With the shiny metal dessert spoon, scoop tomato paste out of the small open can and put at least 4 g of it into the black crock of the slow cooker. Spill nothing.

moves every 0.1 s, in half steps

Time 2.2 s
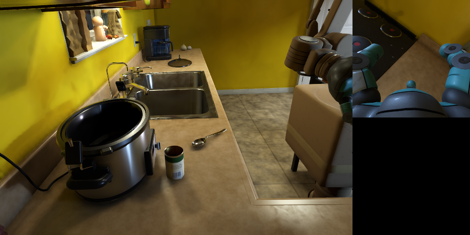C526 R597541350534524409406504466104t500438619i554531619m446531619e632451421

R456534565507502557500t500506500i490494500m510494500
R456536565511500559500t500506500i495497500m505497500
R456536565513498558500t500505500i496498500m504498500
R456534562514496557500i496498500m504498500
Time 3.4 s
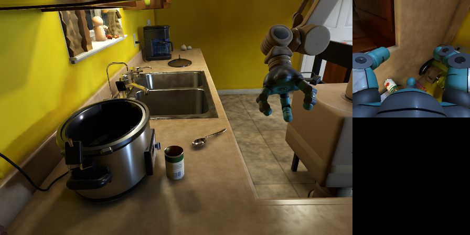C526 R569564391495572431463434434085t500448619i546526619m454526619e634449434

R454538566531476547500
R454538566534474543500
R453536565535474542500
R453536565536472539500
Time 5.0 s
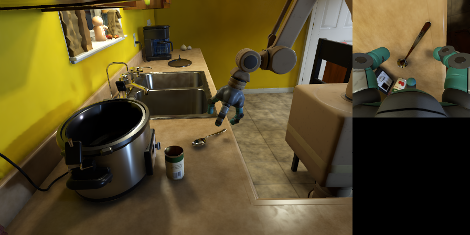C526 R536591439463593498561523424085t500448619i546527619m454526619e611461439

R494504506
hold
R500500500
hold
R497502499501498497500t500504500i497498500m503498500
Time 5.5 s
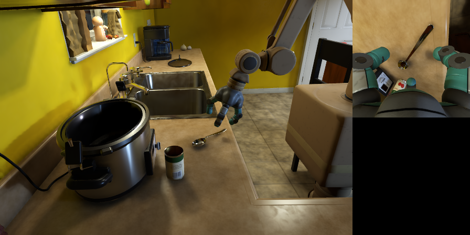C526 R536591439463593499561524425085t500448619i546527619m454526619e610462438

R494504494500498493500t500507500i494496500m506496500
R489508490500500486500t500510500i491495500m509495500
R483512487501500478500t500511500i490494500m510494500
R476516484501498471500t500512500i490494500m510494500
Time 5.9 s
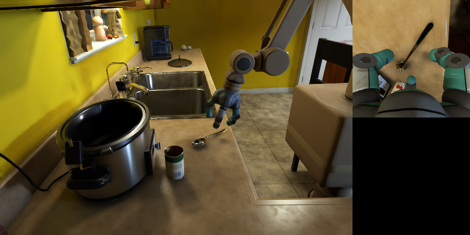C526 R534593438472596499564518425068t500457619i539522619m461522619e608464438

R474520481502498468500t500511500i490494500m510494500
R476520480502498468500t500511500i490494500m510494500
R479520482501498471500t500511500i490494500m510494500
R484522489501500478500t500503500i495497500m505497500
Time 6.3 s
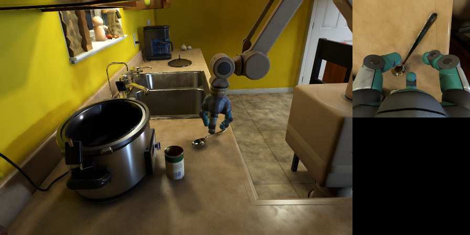C526 R529597434491600500567506426045t500469619i529517620m471517620e601470436

R489524493500500486500t500507497i490494495m510494495
R494522494t500501500i498499500m502499500
R498518497t500503501i497498501m503498501
R500514500t500505498i494496497m506496497
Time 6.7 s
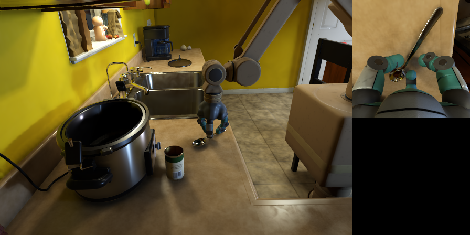C526 R527601433500600500568500426031t500474619i522513618m478513618e597476435

R501510502t500515490i481489485m519489485
R500506500t500499500i499500500m501500500
Rt500502499i496498498m504498498
R500500500t500492505i509505507m491505507
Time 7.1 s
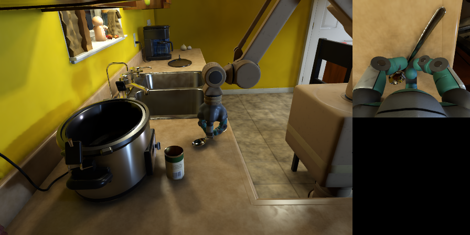C526 R527603433499600500568500426015t500480616i515508615m485508615e596477435

Rt500499501i501501501m499501501
Rt500495503i506504504m494504504
R500502500t500498502
R502506499
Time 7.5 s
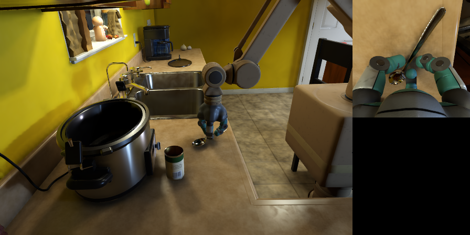C526 R527603433499600500568500426025t500476619i519511618m481511618e596477435

R502508499
R500510500
R500510500
R500508500
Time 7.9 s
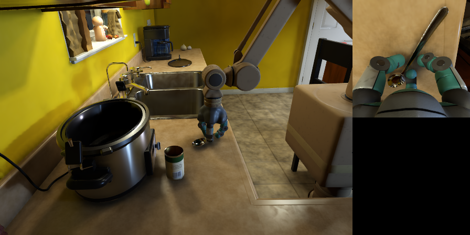C526 R527606433499600500568500426028t500476620i521512619m479512619e594478435

R500508500
R500510500
R500500500t500504500i497498500m503498500
Ri496498502m504497502
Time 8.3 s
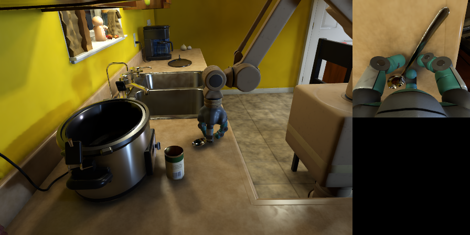C526 R527606433499600500568501427027t500477619i521512619m479512619e594478435

R500500500t500505500i495497503m505497503
Rt500505500i494497502m506497502
Rt500505500i495497500m506497500
Rt500505500i496498499
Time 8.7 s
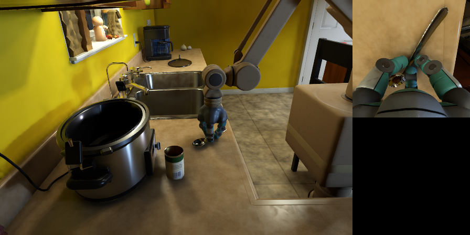C526 R527605433499600500568500426015t500482620i515509622m485509622e595478435

Ri498499500
R500502500t500499500i501500501
R500500500t500500499m501500500
R500498500t500505497i498499498m502499498
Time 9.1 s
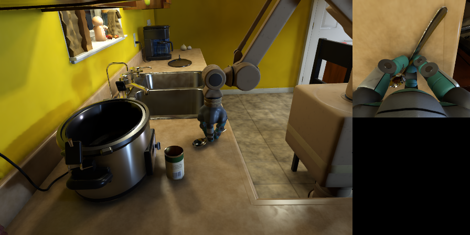C526 R527605433500600500568500426012t500483620i514508622m486508622e595478435

Rt500508496i494496496m506497497
hold
hold
R500496500
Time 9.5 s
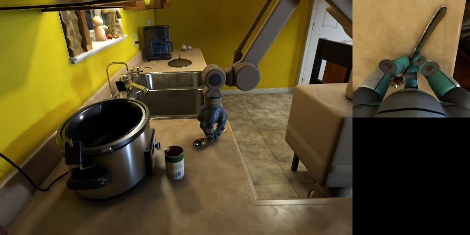C526 R527605433500600500568500426009t500484620i513507621m488507622e595478435

R500492500
R500486500
R500480500
R500474500
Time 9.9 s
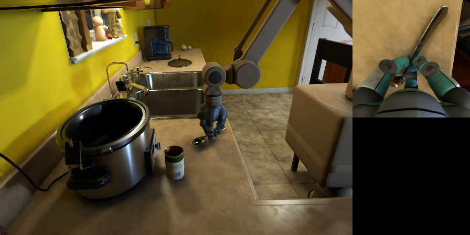C526 R527603433500600500568500426009t500484620i513507621m488507621e596476435

R500472500
R503474501
R503480501
R500488500
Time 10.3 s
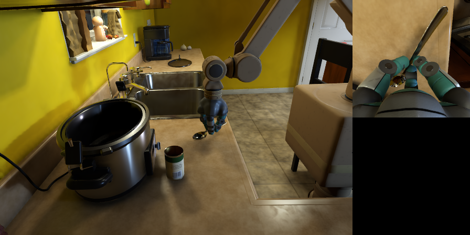C526 R528598433500600500568500426009t500484620i513507621m488507621e599473435

hold
hold
Ri496496497m503497497
Ri496496497
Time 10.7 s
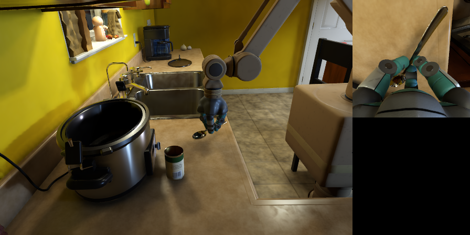C526 R527597433500600500568500426009t500484620i513507621m488507621e599473435

R499496498498504501500i496496497m503497498
R497494495498510501500i496496497m502498498
R496492493497516502500i496496497m501498499
R495492492496520500500i497496497m501498499
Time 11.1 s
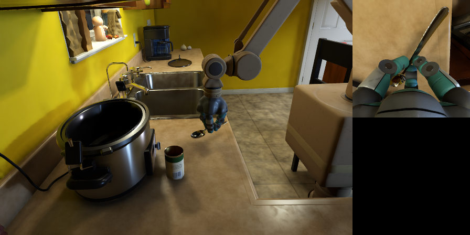C526 R527596432499600499564500424008t500484620i512507621m489506621e599472435

R491490489494526501500i497496497m501498499
R490488487494530501500i497496498m501498499
R488484484492532503500i497496498m501498499
R488484484491534501500i497495497m501498499
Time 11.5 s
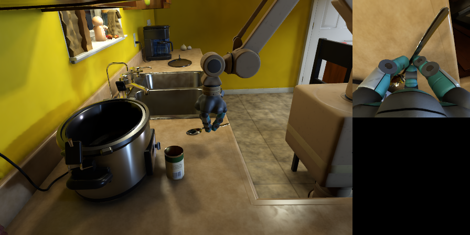C526 R525594429497600495546497411008t500484620i513507621m489506621e600471435

R488484484491536501500t500507496i497495497m501498499
R488484484491536501500i497495497m500498499
R488484484491536501500i497495497m500498499
R488484484490536499500i497495497m500498499
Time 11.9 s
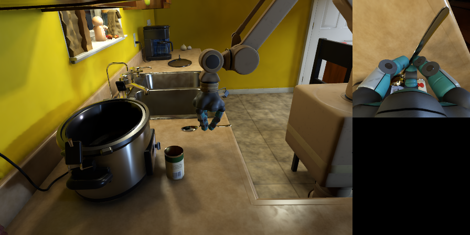C526 R522591427495599490526492404008t500484620i512507621m489506621e601470435

R486486485488536500500i497495497m500498499
R487486487490536499500i498495498m500498500
R489484486489536497500i498495498m500498500
R488484484489534497500t500508495i498495497m500498499
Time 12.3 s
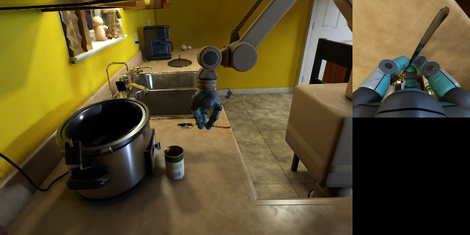C526 R519588423493598484497484401009t500484620i513507621m488507621e602470435

R488484484489534497500i497495498m501497499
R488484484489534497500i498495498m500497499
R488484484488536496500i497495497m500498499
R488486484490536495500i497494497m500498500
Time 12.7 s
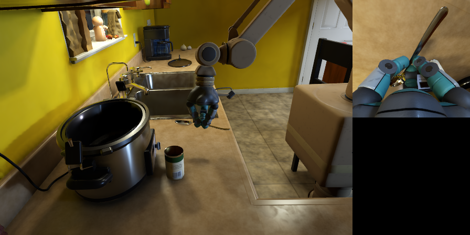C526 R517585420490597478472477407008t500484620i512507621m489507621e603469434

R489486486490534495500i498495497m500498499
R488484484488534496500i498495497m500498499
R489484486488534496500i498495498m500497499
R489484486489534493500i498495498m501497499
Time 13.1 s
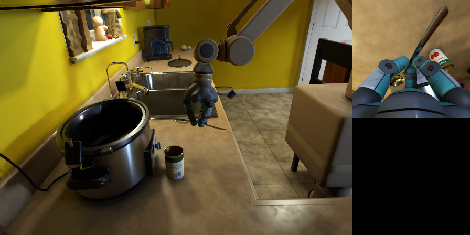C526 R514582417488596474450471419009t500484620i513507621m488507621e603468434

R488486484489534493500i497495498m501497499
R486486485489534493500i497495498m501497499
R488486484487534494500i497495498m501497499
R489484486486534492500i497495497m501497499
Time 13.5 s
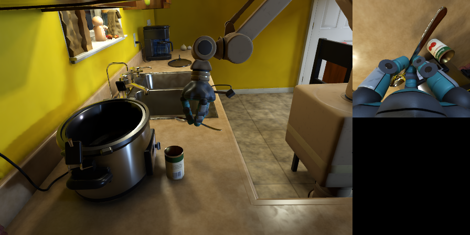C526 R511579413486594469430469436009t500484620i512507622m487507622e603468434

R489484486488534491500i497495497m501497499
R489484486488534491500i498495497m501496498
R488486484488532491500i498495497m502496498
R488486484488532491500i498495498m501496499
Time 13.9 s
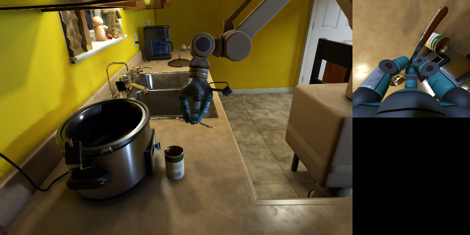C526 R509576410484592464415469458009t500485620i512507621m488507621e604468434

R488486484486532490500i498495498m501496499
R488484484486532490500i498495498m501496499
R489484486486532490500i497495497m501496498
R489484486486532490500i498495497m501496498
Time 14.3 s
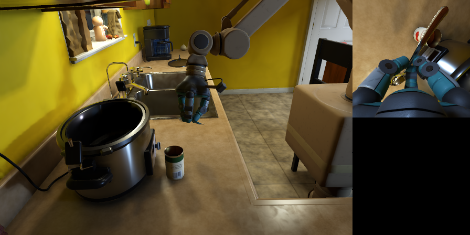C526 R506573407482590460406473481009t500485620i512507621m487507622e603468434

R488486484485532488500i498495498m501496499
R488486484485532488500i498495498m501496499
R488486484485532488500i498495498m501496499
R489484486485532488500i497495497m502496498
